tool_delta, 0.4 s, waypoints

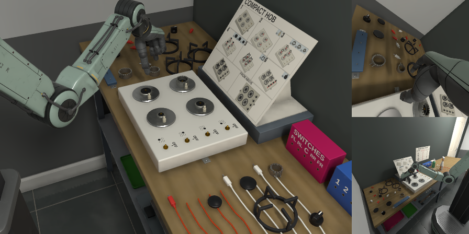R -80 645 1062, 14 99 -4, 26 0 96, 48, tips 20 10 149, 20 103 150, 8 52 89, -13 48 80. Base. Camera 1559, 0 64 77, 100 -1 0

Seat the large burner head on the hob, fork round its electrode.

R535510508506505550499t500500500i500500500m500500500r500500500 B500500500
